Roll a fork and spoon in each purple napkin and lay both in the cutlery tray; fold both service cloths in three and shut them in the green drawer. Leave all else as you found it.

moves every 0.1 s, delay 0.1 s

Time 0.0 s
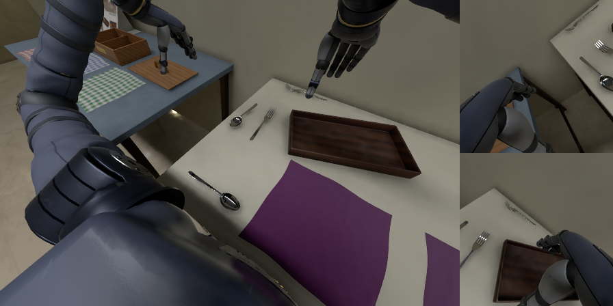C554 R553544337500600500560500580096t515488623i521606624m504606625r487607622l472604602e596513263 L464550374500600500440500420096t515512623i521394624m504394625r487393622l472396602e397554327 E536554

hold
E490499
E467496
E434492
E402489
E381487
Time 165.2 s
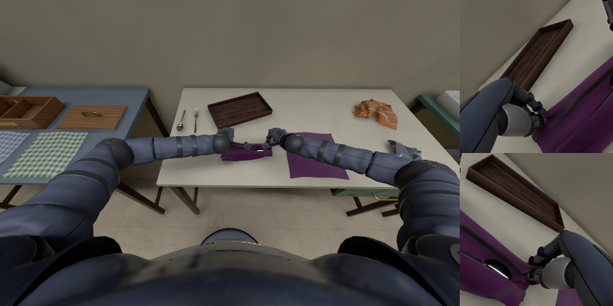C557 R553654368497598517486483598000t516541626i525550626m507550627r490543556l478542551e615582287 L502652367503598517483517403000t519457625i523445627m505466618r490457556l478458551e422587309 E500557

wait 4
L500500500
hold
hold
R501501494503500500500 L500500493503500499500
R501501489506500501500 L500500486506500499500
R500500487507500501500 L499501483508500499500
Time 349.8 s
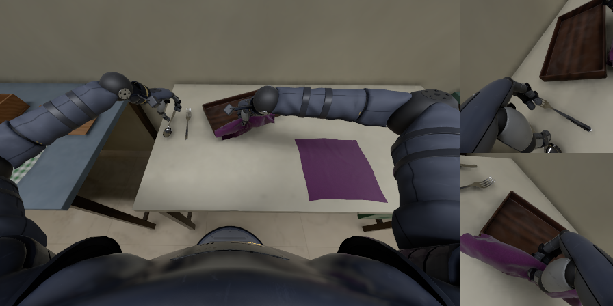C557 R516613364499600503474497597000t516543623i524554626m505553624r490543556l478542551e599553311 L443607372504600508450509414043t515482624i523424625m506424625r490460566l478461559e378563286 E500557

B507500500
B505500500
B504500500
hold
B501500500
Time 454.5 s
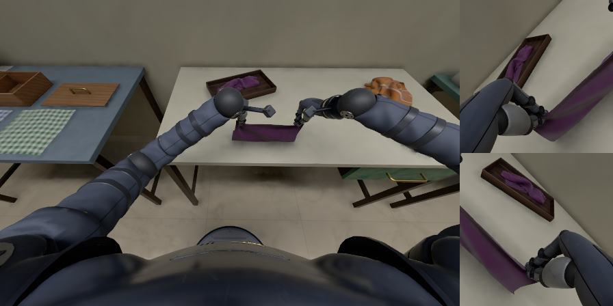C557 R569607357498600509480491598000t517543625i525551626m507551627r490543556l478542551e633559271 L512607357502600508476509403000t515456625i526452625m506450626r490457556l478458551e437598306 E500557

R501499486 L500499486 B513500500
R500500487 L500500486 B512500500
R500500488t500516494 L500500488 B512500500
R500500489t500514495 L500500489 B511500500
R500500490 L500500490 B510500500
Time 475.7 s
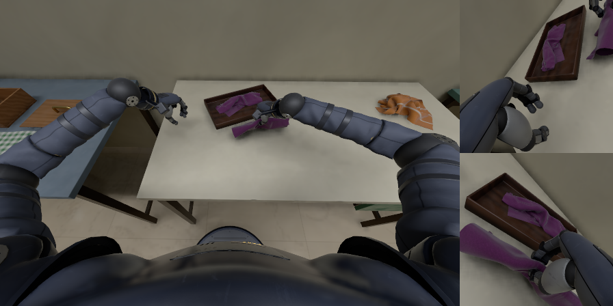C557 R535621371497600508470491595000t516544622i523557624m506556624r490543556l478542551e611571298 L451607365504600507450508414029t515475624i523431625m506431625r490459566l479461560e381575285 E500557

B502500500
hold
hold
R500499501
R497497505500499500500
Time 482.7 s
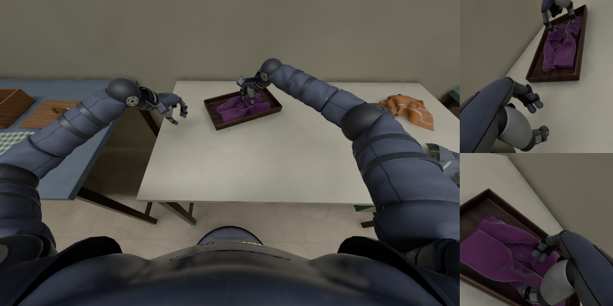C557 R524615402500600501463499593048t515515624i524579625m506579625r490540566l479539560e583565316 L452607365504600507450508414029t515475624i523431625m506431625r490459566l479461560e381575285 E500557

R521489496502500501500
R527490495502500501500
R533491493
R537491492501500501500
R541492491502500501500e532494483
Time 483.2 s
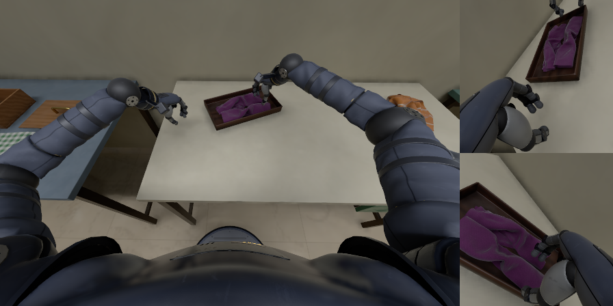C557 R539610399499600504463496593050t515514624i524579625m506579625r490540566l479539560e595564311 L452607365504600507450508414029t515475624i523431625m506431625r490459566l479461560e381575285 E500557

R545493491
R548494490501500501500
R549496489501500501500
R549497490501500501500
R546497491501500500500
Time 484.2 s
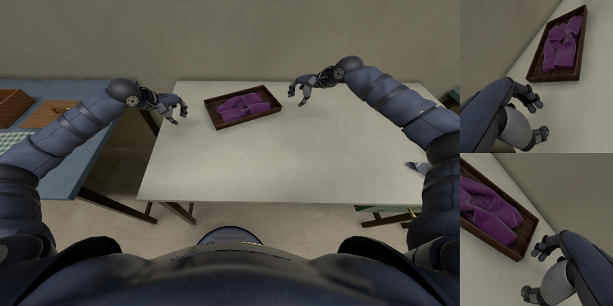C557 R574606391497600508463492593050t515514624i524579625m506579625r490540566l479539560e619562293 L452607365504600507450508414029t515475624i523431625m506431625r490459566l479461560e381575285 E500557

B510500500
B523500500
B532500500
B529500500
B516500500
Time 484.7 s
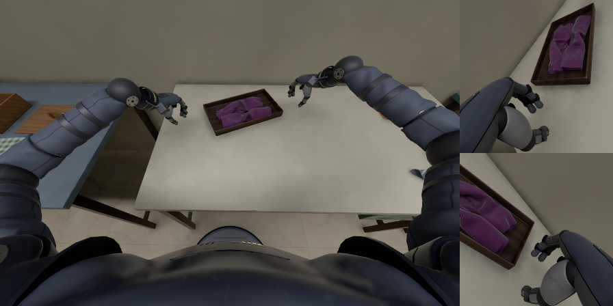C557 R574606392497600508463491593050t515514624i524579625m506579625r490540566l479539560e619562291 L452607365504600507450509414029t515475624i523431625m506431625r490459566l479461560e381575283 E500557

hold
hold
hold
hold
hold
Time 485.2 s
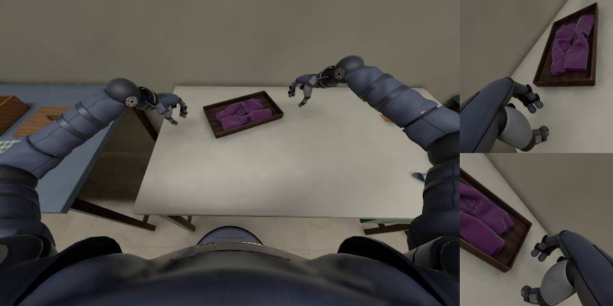C557 R575605392497600509463491593050t515514624i524579625m506579625r490540566l479539560e619562295 L451606365504600508450509414029t515475624i523431625m506431625r490459566l479461560e380575287 E500557

hold
R500501501
hold
hold
R478501505t500499500i500501500m500501500
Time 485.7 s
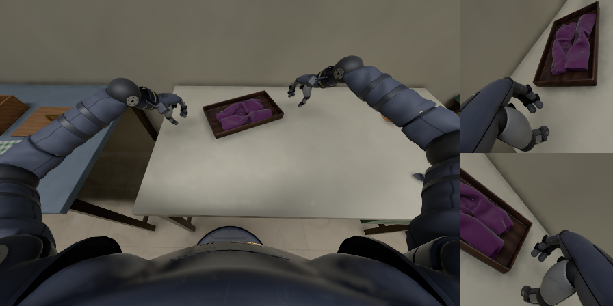C557 R574606392497600508463491593050t515514624i524579625m506579625r490540566l479539560e619562294 L452607365504600507450509414029t515475624i523431625m506431625r490459566l479461560e381575286 E500557

R457503512499500500500
R448503513
R449502511499500499500
R450502509499500499500
R451504510e467499523
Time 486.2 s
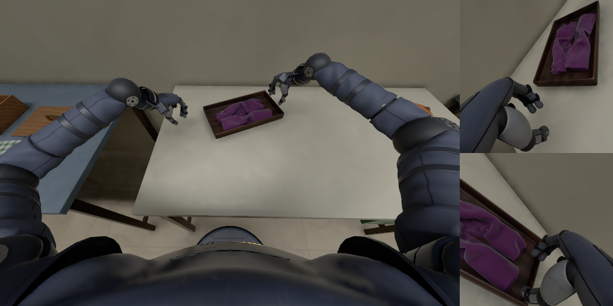C557 R551607397498600506463493593051t515514624i524580625m506580625r490540566l479539560e608564303 L452607365504600507450508414029t515475624i523431625m506431625r490459566l479461560e381575285 E500557

R452506511499500500500
R453506510
R456507509499500499500
R460508508
R466508507
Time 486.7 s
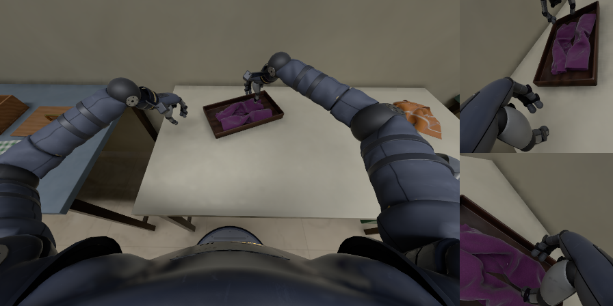C557 R526610403499600504463496593051t515514624i524580625m506580625r490540566l479539560e588564315 L452607365504600507450508414029t515475624i523431625m506431625r490459566l479461560e381575285 E500557

R471509506499500500500
R476509505
R481509504499500499500
R487510502
R492510501
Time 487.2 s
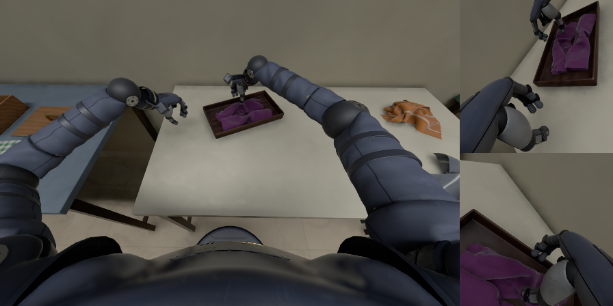C557 R512616406500600502463498593051t515514624i524580625m506580625r490540566l479539560e572566319 L452607365504600507450508414029t515475624i523431625m506431625r490459566l479461560e381575285 E500557

R497511501
R500512501e497502500
R499514500
R499515500
R499517499
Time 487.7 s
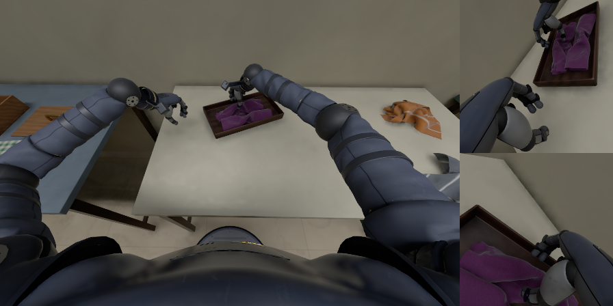C557 R510623406500600502463498593051t515514624i524580625m506580625r490540566l479539560e568568319 L451607365504600507450508414029t515475624i523431625m506431625r490459566l479461560e381575285 E500557

R500518499
R501519500
R500518500
R500511499
hold
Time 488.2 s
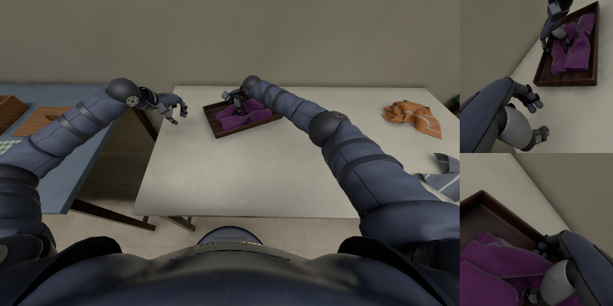C557 R510633406500600502463498593051t515514624i524580625m506580625r490540566l479539560e565573318 L451607365504600507450508414029t515475624i523431625m506431625r490459566l479461560e381575285 E500557

hold
R500501500
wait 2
Rt501501500
R501501499t501505500i500497500m500498500l500500499
R501501499501500501500t501503500m500497500l500501500
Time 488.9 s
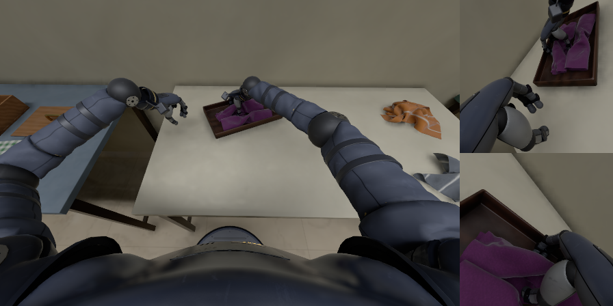C557 R510633406500600502463498593051t514513624i524580625m506580625r490540566l479539560e565573318 L451607365504600507450509414029t515475624i523431625m506431625r490459566l479461560e381575285 E500557

Ri500499500m500499500l500501500
R500501499501500500500t501509499i499496499m500496499r500501499l500500499
R500502499501500500500t500504500i500495500m500495500r500501500l500499500
Rt500503500r500500501
R500501500501500501500t500502501i500497501m500496501
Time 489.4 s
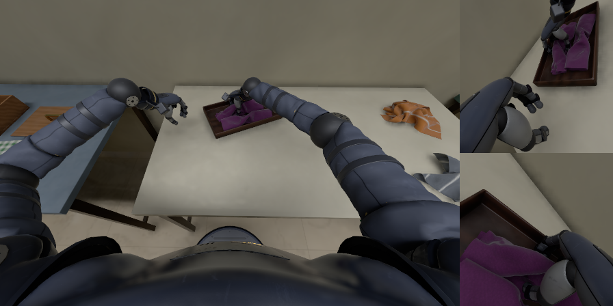C557 R510633406499600503463497593040t515520624i523575625m506575625r490540565l479539559e567574318 L451607365504600507450509414029t515475624i523431625m506431625r490459566l479461560e381575285 E500557

Ri500496500m500496500
R501502500501500500500t500507501i500495500m500495500
R501502499501500500500t500505500i500494500m500495500
R501503499501500501500t500506500i500495500m500495500
R501503500502500501500t500506500i500494500m500495500
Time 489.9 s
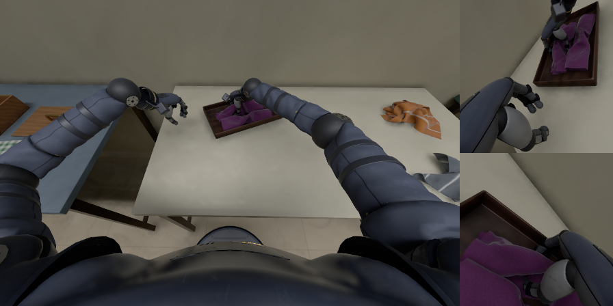C557 R510632405499600505463495593029t515524625i524568626m506568625r490540566l478539559e568574318 L451607365504600507450509414029t515475624i523431625m506431625r490459566l479461560e381575285 E500557

Ri500494500m500495500
Rt500506500i500494500m500495500
R501503500501500500500t500506500i500494500m500495500
Rt500506500i500495500m500495500
R501503500501500500500t500506500i500493500m500495500
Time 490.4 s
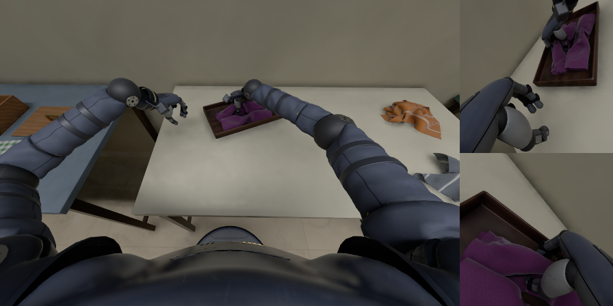C557 R510632405498600507463493593014t515531625i524559626m506560625r490540566l478539559e570574317 L452607365504600507450509414029t515475624i523431625m506431625r490459566l479461560e381575285 E500557

R501503500t500507500i500493500m500495500
R501503500501500501500t500503499i499491499m500494500
R501504500i499495498m500494499
Rm500493499
Rm500493499
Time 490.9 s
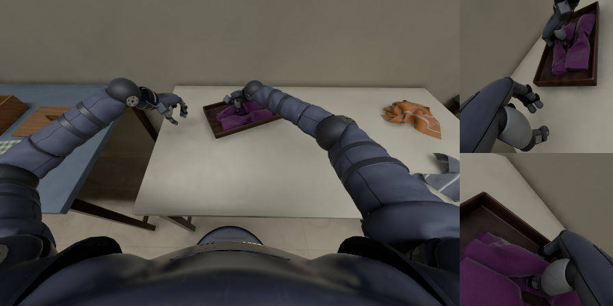C557 R510632405497600508463491593008t515532625i525556627m506554626r490540566l478539559e571575317 L452607365504600507450509414029t515475624i523431625m506431625r490459566l479461560e381575285 E500557

Rt500505499i499495499m500497499
Rt501513497i498491498m499494496r500500498l501501499
Rt502521494i497488496m499490494r500500497l501500497
Rt502526491i496485494m499488493r500500497l501500497
Rr500500497l501500497
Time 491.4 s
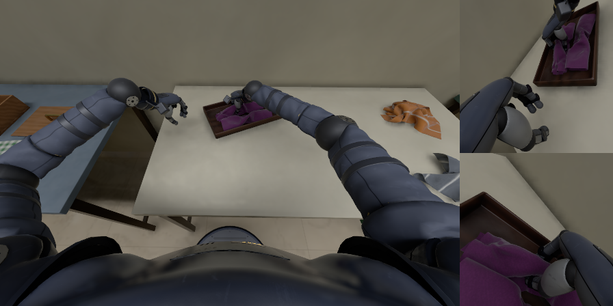C557 R510632405497600508463491593007t515531625i525555627m507553626r490540565l479539558e571575317 L451607365504600507450509414029t515475624i523431625m506431625r490459566l479461560e381575285 E500557

Rt502522492r500500497
Rr500500497l500500498
Rr500500497l500500498
Rl500500498
Rm498490495r500501497l500501498
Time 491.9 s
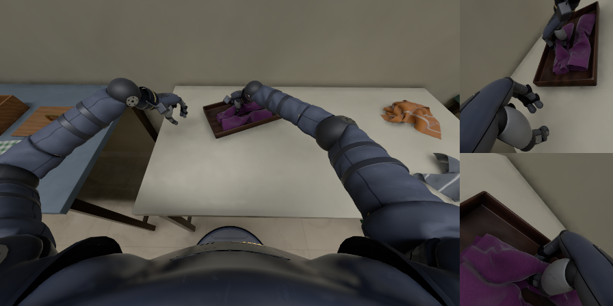C557 R510633405497600508463491593000t515536625i524550625m508551625r490540560l479539554e571575317 L452607365504600507450509414029t515475624i523431625m506431625r490459566l479461560e381575285 E500557

R500502500
R500499501l500501499
R499496503r499501499l500501499
R498493504
R498490503m497489494r500501499l500501499
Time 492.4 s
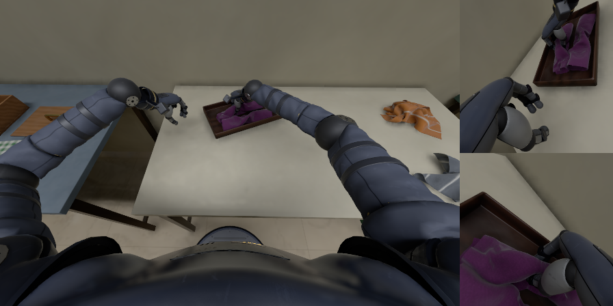C557 R510632405497600508463492593000t515536625i524550625m509551626r490541557l478541552e570575317 L451607365504600507450508414029t515475624i523431625m506431625r490459566l479461560e381575285 E500557

R499490503r500502499
R499491503
R499491503
R499491503
R499491503
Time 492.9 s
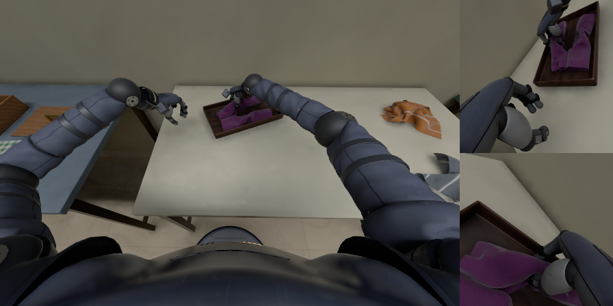C557 R509627407497600508463491593000t515536624i524550625m509551626r490543556l478542551e569572318 L451607365504600507450508414029t515475624i523431625m506431625r490459566l479461560e381575285 E500557

R499492503
R499492503
R499492502
R498492502
R498492502
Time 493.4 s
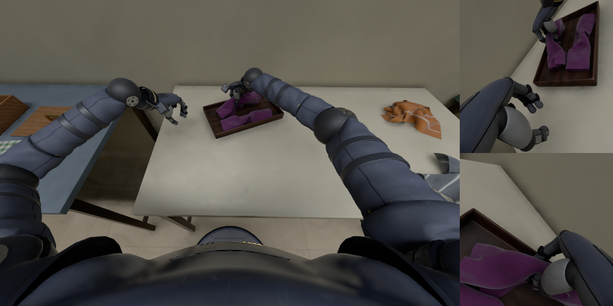C557 R509623409497600508463491593000t515536624i524550625m509551626r490543556l478542551e568570319 L451607365504600507450508414029t515475624i523431625m506431625r490459566l479461560e381575285 E500557

R499494502
hold
hold
hold
hold
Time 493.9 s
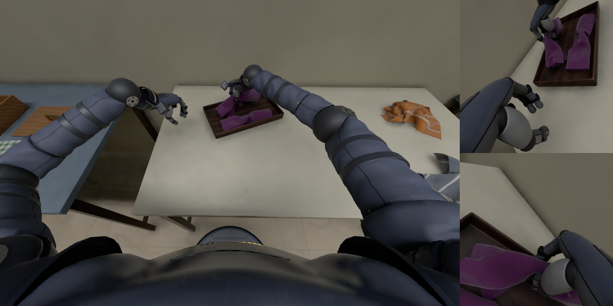C557 R508621409497600508463491593000t515536624i524550625m509551626r490543556l478542551e567569319 L451607365504600507450508414029t515475624i523431625m506431625r490459566l479461560e381575285 E500557

hold
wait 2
R501490499e503492503
R501481499
R501478499500500499500
R500480498499500499500
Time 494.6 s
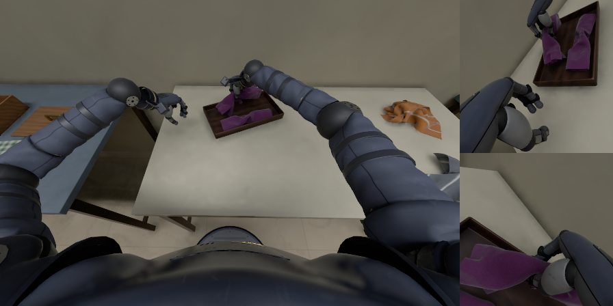C557 R509616409497600508463491593000t515536624i524550625m509551626r490543556l478542551e568566319 L451607365504600507450508414029t515475624i523431625m506431625r490459566l479461560e381575285 E500557

R500482498
R500484499
R501489499499500500500
R501493497499499500500
R502496495499493500500
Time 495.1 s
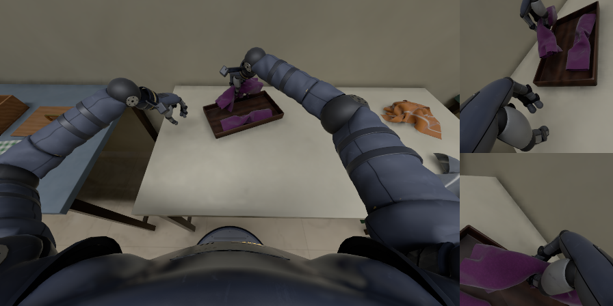C557 R509608408497600507463493593000t515536624i524550625m509551626r490543556l478542551e569562320 L451607365504600507450508414029t515475624i523431625m506431625r490459566l479461560e381575285 E500557

R503498493500487499500
R505500489500485499500
R505500484499485500500
R507499479499485500500
R509499476499484500500e525501493
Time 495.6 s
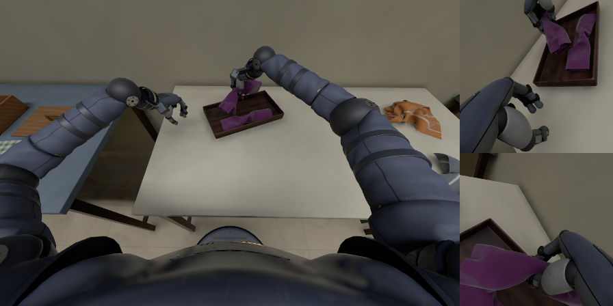C557 R511607402497600505441494581000t515536624i524550625m509551626r490543556l478542551e576564319 L451607365504600507450508414029t515475624i523431625m506431625r490459566l479461560e381575285 E500557

R510499472499484500500e527502491
R511500469499485499500
R512500465499485499500
R513499463499484500500
R513499460499484500500
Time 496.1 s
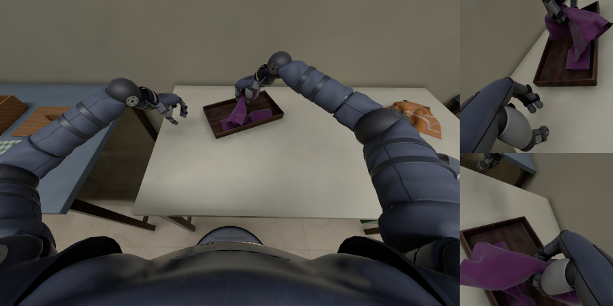C557 R517607385497600504420495560000t515536624i524550625m509551626r490543556l478542551e591566313 L451607365504600507450508414029t515475624i523431625m506431625r490459566l479461560e381575285 E500557

R514500458499485499500
R515500456499485499500e529499482
R515500457498486500500
R509500473499491500500
R503500491
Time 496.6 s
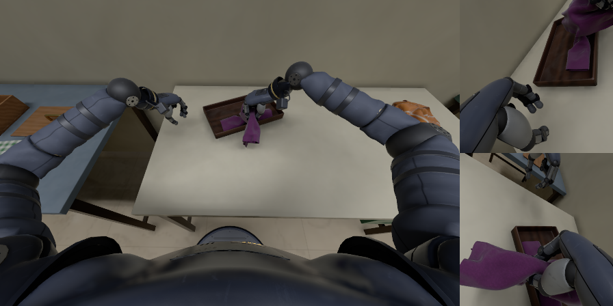C557 R524607362497600502407496536000t515536624i524550625m509551626r490543556l478542551e606567303 L451607365504600507450508414029t515475624i523431625m506431625r490459566l479461560e381575285 E500557

hold
hold
R500499501499500500500
hold
hold
